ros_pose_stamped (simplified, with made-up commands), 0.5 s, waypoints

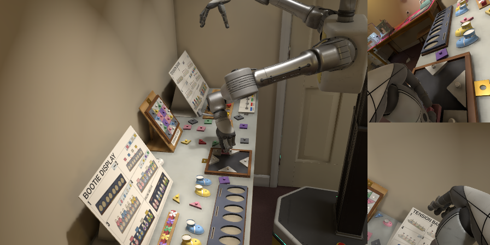R 625 -11 518, 5 0 -100, 100 0 5, 104, tips 9 -10 133, 25 112 135, 7 113 135, -11 113 131. L 498 321 32, -4 4 -100, 64 -77 -6, 1, tips 17 -38 122, 19 -61 124, 7 -47 75, -11 -44 67. Camera 195 1583 880, 32 -82 -47, -94 -33 -6
right_pose: {position: {x: 0.6245, y: -0.0109, z: 0.5184}, orientation: {x: 0.706, y: 0.707, z: 0.019, w: 0.019}}
right_gripper: {position: 0.1037}
right_thumb: {thumb_x: 0.0088, thumb_y: -0.0099, thumb_z: 0.1331}
right_index: {index_x: 0.0249, index_y: 0.1122, index_z: 0.1349}
right_middle: {middle_x: 0.0065, middle_y: 0.1127, middle_z: 0.1353}
right_ring: {ring_x: -0.0114, ring_y: 0.1131, ring_z: 0.1314}
left_pose: {position: {x: 0.4983, y: 0.3214, z: 0.0320}, orientation: {x: -0.940, y: -0.341, z: 0.012, w: 0.026}}
left_gripper: {position: 0.0007}
left_thumb: {thumb_x: 0.0175, thumb_y: -0.0376, thumb_z: 0.1225}
left_index: {index_x: 0.0189, index_y: -0.0614, index_z: 0.1239}
left_middle: {middle_x: 0.0071, middle_y: -0.0475, middle_z: 0.0751}
left_ring: {ring_x: -0.0110, ring_y: -0.0442, ring_z: 0.0669}

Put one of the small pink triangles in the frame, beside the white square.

right_pose: {position: {x: 0.6244, y: -0.0109, z: 0.5184}, orientation: {x: 0.706, y: 0.707, z: 0.019, w: 0.019}}
left_pose: {position: {x: 0.5004, y: 0.3175, z: 0.0195}, orientation: {x: -0.940, y: -0.341, z: 0.012, w: 0.026}}
left_gripper: {position: 0.0002}
left_thumb: {thumb_x: 0.0176, thumb_y: -0.0399, thumb_z: 0.1212}
left_index: {index_x: 0.0190, index_y: -0.0583, index_z: 0.1227}
left_middle: {middle_x: 0.0070, middle_y: -0.0476, middle_z: 0.0754}
left_ring: {ring_x: -0.0110, ring_y: -0.0442, ring_z: 0.0661}
